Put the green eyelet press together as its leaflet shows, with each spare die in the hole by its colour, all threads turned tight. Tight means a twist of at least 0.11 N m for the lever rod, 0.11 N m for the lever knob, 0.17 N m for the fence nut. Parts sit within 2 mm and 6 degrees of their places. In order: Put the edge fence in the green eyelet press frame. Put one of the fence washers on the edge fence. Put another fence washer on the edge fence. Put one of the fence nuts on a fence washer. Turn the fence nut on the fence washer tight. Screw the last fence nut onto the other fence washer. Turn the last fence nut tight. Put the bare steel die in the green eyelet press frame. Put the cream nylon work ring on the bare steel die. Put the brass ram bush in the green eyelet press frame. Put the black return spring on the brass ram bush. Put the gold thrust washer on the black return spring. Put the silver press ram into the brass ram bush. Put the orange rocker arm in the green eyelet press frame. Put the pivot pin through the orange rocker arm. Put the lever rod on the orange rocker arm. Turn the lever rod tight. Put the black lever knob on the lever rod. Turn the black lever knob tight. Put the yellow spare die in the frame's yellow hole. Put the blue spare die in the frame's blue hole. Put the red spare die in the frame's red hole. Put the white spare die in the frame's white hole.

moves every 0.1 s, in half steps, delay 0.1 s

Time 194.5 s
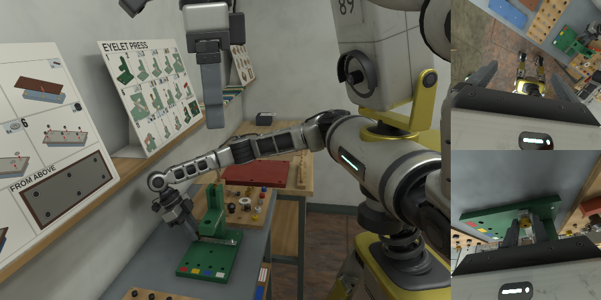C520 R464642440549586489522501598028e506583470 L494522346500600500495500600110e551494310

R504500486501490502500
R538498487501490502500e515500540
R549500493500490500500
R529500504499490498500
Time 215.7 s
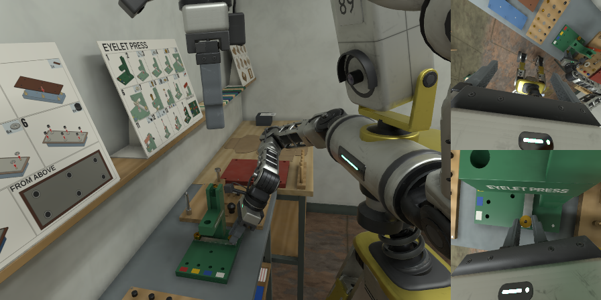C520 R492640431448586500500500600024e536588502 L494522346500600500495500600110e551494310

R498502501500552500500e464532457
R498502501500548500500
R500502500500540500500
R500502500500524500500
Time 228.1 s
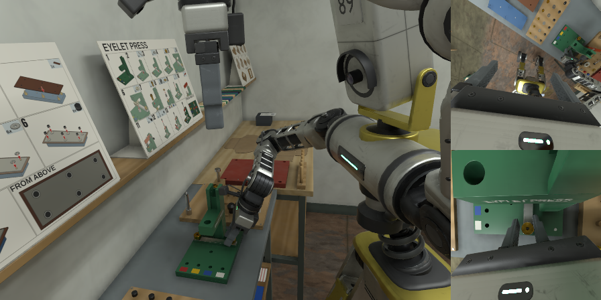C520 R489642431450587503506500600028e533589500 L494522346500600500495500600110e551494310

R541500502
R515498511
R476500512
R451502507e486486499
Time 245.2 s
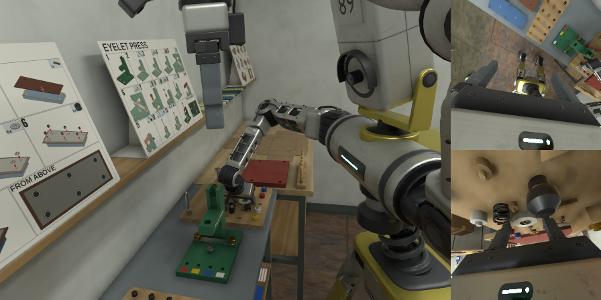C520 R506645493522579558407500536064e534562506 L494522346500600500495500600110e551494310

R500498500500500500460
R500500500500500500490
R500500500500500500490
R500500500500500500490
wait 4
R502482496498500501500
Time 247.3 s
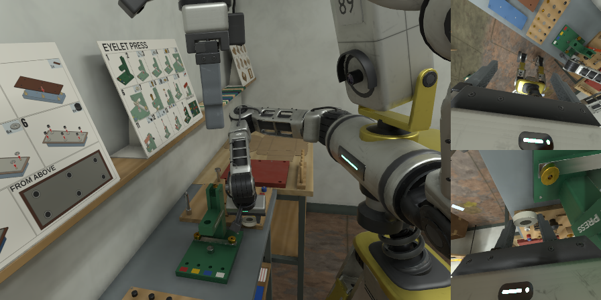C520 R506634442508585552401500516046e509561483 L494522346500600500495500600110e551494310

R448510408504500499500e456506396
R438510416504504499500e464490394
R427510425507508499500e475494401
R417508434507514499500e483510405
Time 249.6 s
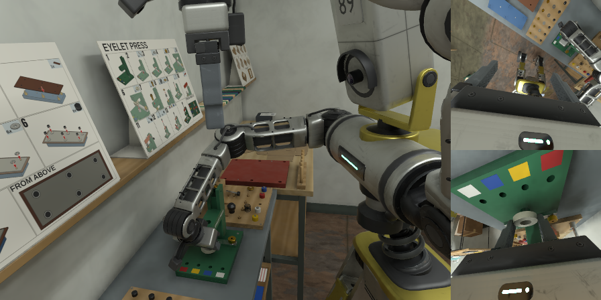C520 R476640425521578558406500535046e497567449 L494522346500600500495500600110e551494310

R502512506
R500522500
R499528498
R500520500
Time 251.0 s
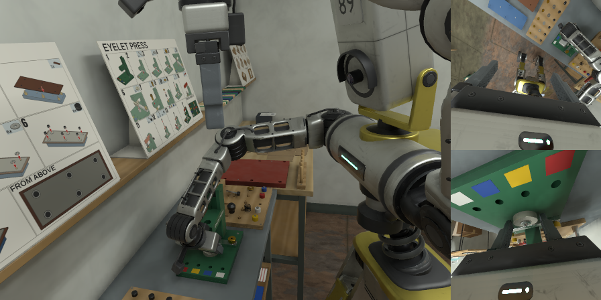C520 R476644426522578558406500535056e497569450 L494522346500600500495500600110e551494310

R496446495490498503500
R505438522485496504500
R514436551481494505500e522444599
R520436572478492508497e537440617
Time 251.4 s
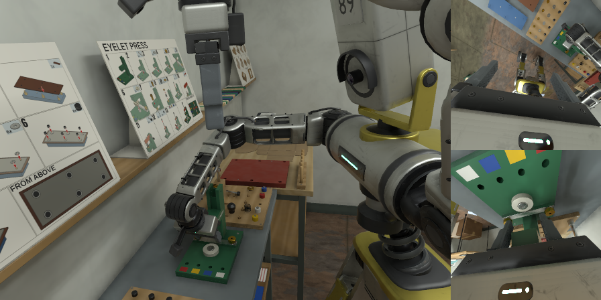C520 R476632427518583552405500532056e498562455 L494522346500600500495500600110e551494310

R525442580475490508500
R526446585475492508500
R524450589472498507500
R524454592471502509497
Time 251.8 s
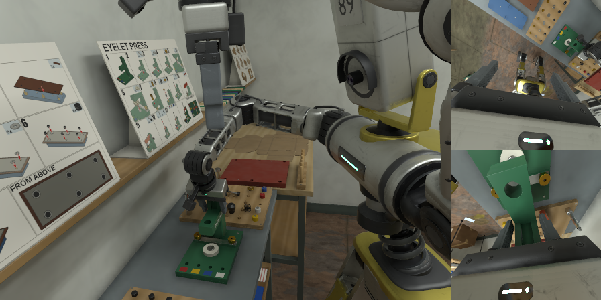C520 R481620445509593536404499527053e509552482 L494522346500600500495500600110e551494310

R523460593471506509500
R519464596471512509500
R516472598471520511500
R510480600470530514495
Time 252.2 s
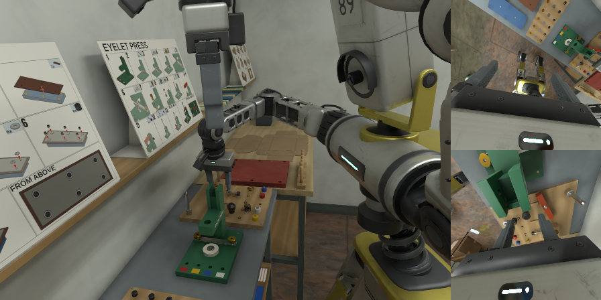C520 R486611465504599514406499533050e533552505 L494522346500600500495500600110e551494310

R503492601472542513500
R496504602475552513500
R488522598480560514500
R480534592487564513500
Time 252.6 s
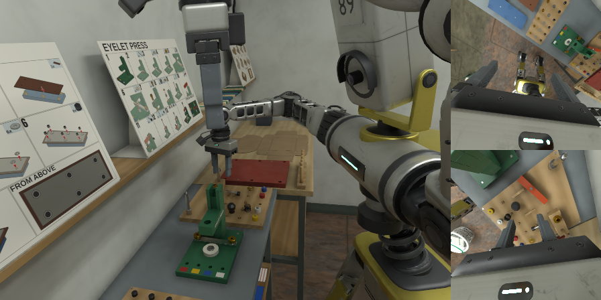C520 R486610487494600494421499562045e555559515 L494522346500600500495500600110e551494310

R475548586494566508500
R471556581497566505497
R470562574498564504500
R471562565498560501500
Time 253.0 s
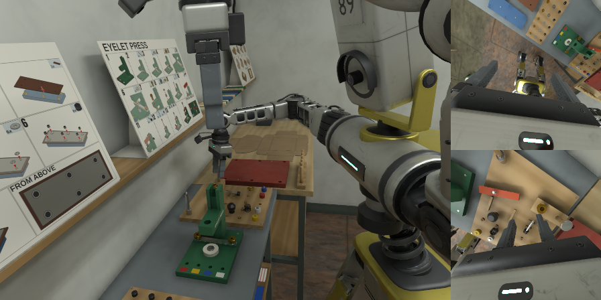C520 R481621505485599494460500592042e561561516 L494522346500600500495500600110e551494310

R478554542500542500500
R487540519501520502500
R493522504500506503500
R497508500
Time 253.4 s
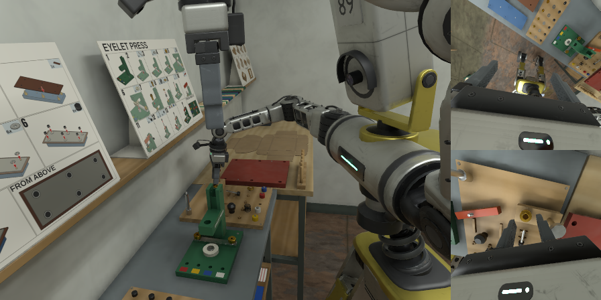C520 R477631513483599497484500599042e557562515 L494522346500600500495500600110e551494310

hold
hold
hold
R499512498e496496501
R497526497e492496499
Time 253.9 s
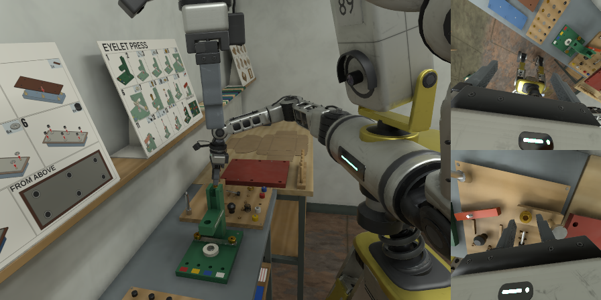C520 R477632512483598497484500599042e557562515 L494522346500600500495500600110e551494310

R497530497e489498499
R497524500e492502499
R498512501e494502499
Re498500501
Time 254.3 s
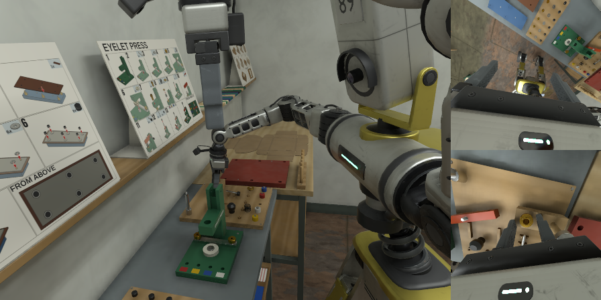C520 R476637512483598497484500599042e554562515 L494522346500600500495500600110e551494310

R500500500
R499500498500502500460
R499500498500502500460
R500500500500500500473
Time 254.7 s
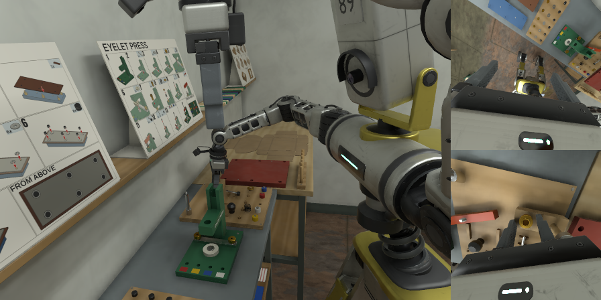C520 R476638512483598497485500599028e554562514 L494522346500600500495500600110e551494310

hold
hold
hold
R500478500
R500458497500502500500
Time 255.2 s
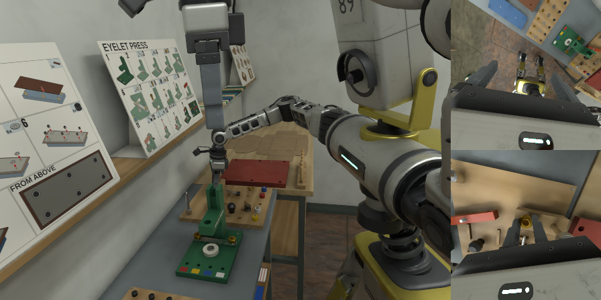C520 R476637512483599497485500599025e554562514 L494522346500600500495500600110e551494310

R499454486500510500500
R496464470502520499500
R490468435500532500500
R487468412500544500500
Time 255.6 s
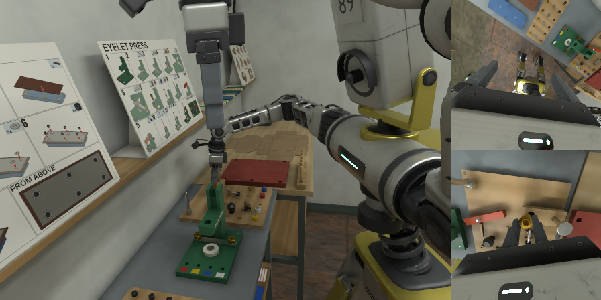C520 R475629508483599500496499600025e556561515 L494522346500600500495500600110e551494310

R485466403500548500500
R482466400499548498500e449480482
R480466400499550498500e437474477
R478464401500550500500e432472471
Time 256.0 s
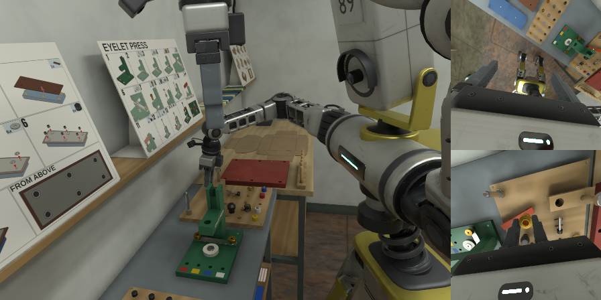C520 R472621487484599506530499595025e548558513 L494522346500600500495500600110e551494310

R478464404500552500500
R478462404499554498500
R479464403499556498500
R481466402499558498500
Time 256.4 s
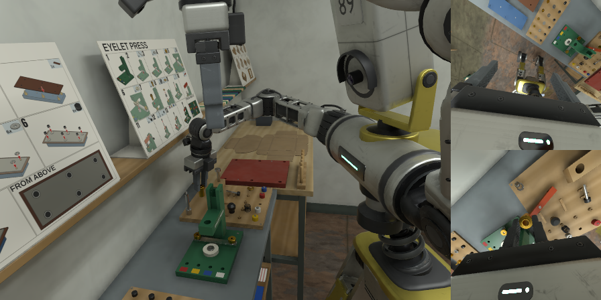C520 R467614466488599511564499577025e533553505 L494522346500600500495500600110e551494310

R490468400498560501500e433470438
R501472398498562501500
R517480398500562503500
R530492402501560502500
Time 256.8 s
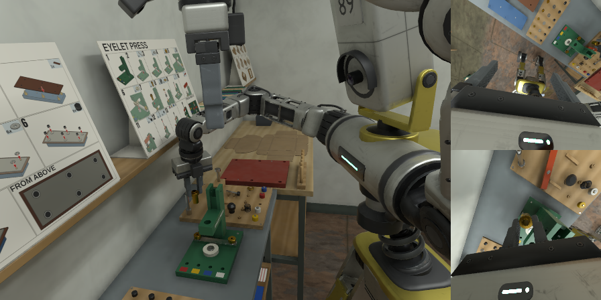C520 R466607445494599515591499542025e518547492 L494522346500600500495500600110e551494310

R544502412500554500500
R547508425500548500500e473490458
R534514453500534500500e483496473
R518518478500520500500e491502486
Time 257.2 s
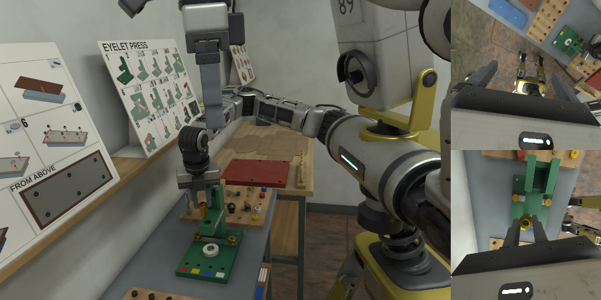C520 R475608427499598517600500506025e510545481 L494522346500600500495500600110e551494310

hold
R502504499
hold
hold
hold
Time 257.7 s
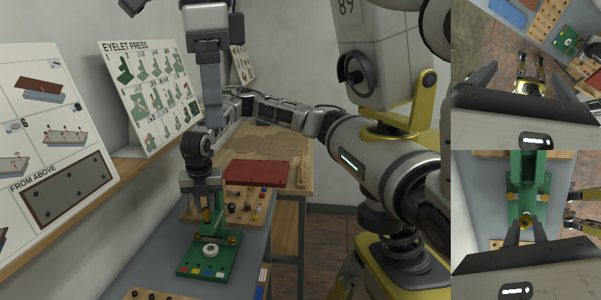C520 R476610425500599517600500500025e509545479 L494522346500600500495500600110e551494310

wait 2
R500504500500502500500
R500510500
R500514500500502503500
R500514500
R500510500500500500500
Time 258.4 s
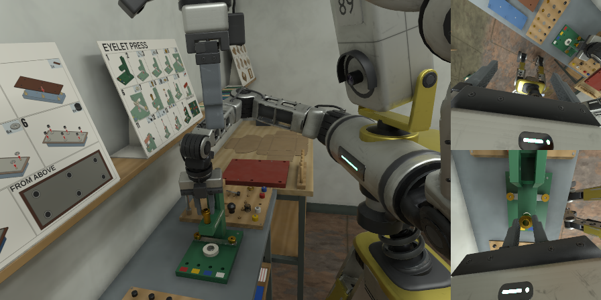C520 R476612425500599517600500499025e509546479 L494522346500600500495500600110e551494310

hold
hold
hold
R500512500
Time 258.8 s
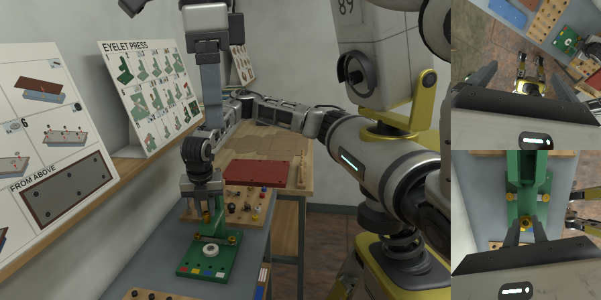C520 R476613425500599517600500499025e508547479 L494522346500600500495500600110e551494310

R500524500
R500528500
R500524500
R500514500
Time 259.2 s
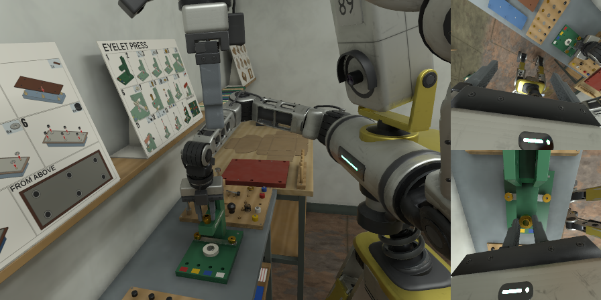C520 R476617425500599517600500499025e508549479 L494522346500600500495500600110e551494310

hold
hold
R500502500500500500512
hold
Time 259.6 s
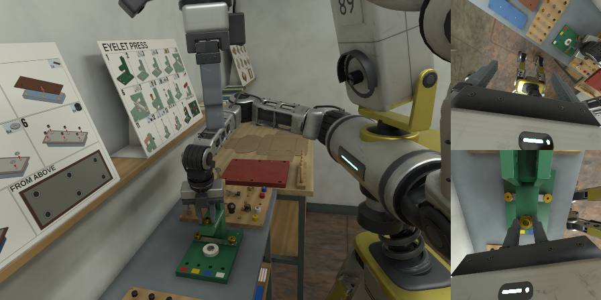C520 R476619425500599517600501499025e508549479 L494522346500600500495500600110e551494310

hold
hold
R500498500
R503482500497496500500
R511468501493488501500
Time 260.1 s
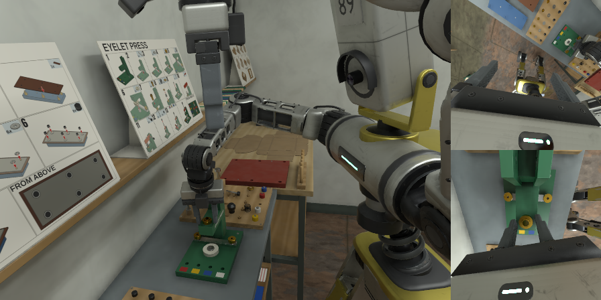C520 R476619425500599517600500499037e508549479 L494522346500600500495500600110e551494310

R533466514483474498500
R554474531476458496500
R570486546476448494500e576506588
R579498554479444494500
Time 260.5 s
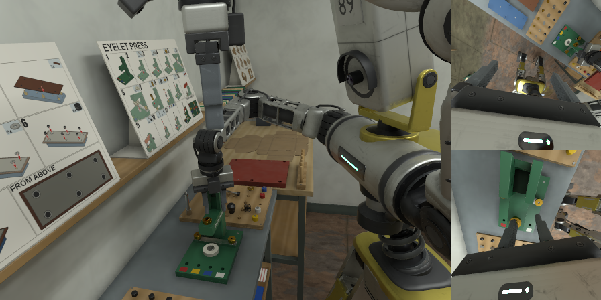C520 R484612430499600504597500522037e515549489 L494522346500600500495500600110e551494310

R579510561484444493500
R573520569489446493503
R559534578496450495500
R543542584500456497500
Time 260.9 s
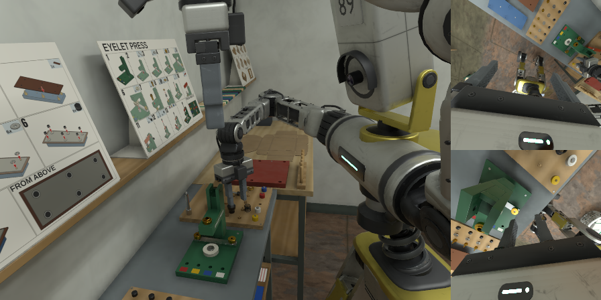C520 R500615444503600494581501559041e535554506 L494522346500600500495500600110e551495310

R529548588499462496500
R517550590498468494500
R509552589496472493500
R503550588495474491500
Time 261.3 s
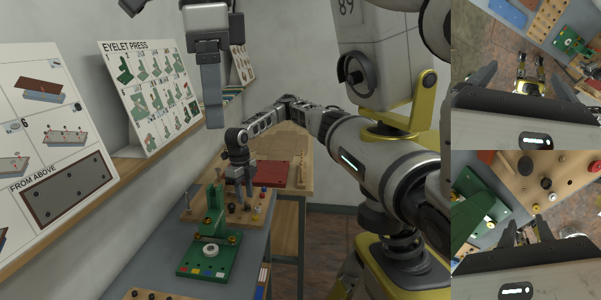C520 R506625462508599493562500578040e552560514 L494522346500600500495500600110e551495310

R501544582494474489500
R499540568493478488500
R500536541495484491500
R503530516
